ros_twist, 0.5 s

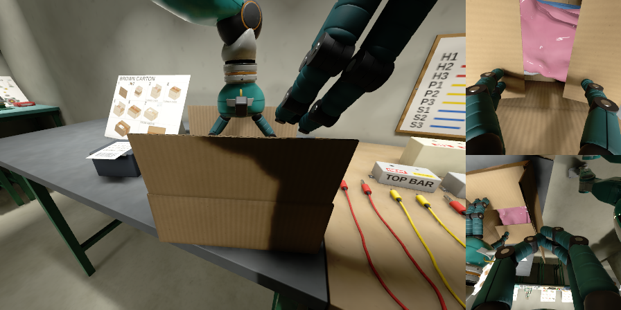R 348 -52 231, 9 36 -93, -99 14 -4, 0, tips 0 -5 143, 12 3 146, -12 3 146. L 524 -7 102, 0 -4 -100, 5 100 -4, 125, tips 0 71 146, 12 -70 147, -12 -70 147. Base. Head 2 25. Camera 199 3 258, 90 3 -43, 3 -100 0

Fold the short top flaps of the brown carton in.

right_twist: {linear: {x: -0.022, y: 0.005, z: -0.057}, angular: {x: 0.00, y: -0.07, z: 0.07}}
right_gripper: {position: 0.000}
right_thumb: {thumb_x: 0.000, thumb_y: 0.000, thumb_z: 0.000}
right_index: {index_x: 0.000, index_y: 0.000, index_z: 0.000}
right_middle: {middle_x: 0.000, middle_y: 0.000, middle_z: 0.000}
left_twist: {linear: {x: 0.000, y: 0.000, z: 0.000}, angular: {x: 0.00, y: 0.00, z: 0.00}}
left_gripper: {position: 0.120}
left_thumb: {thumb_x: 0.000, thumb_y: 0.000, thumb_z: 0.000}
left_index: {index_x: 0.000, index_y: 0.001, index_z: 0.002}
left_middle: {middle_x: 0.000, middle_y: 0.000, middle_z: 0.000}
cmd_vel: {linear: {x: 0.000, y: 0.000}, angular: {z: 0.000}}
head: {pan: 0.00, tilt: 0.00}
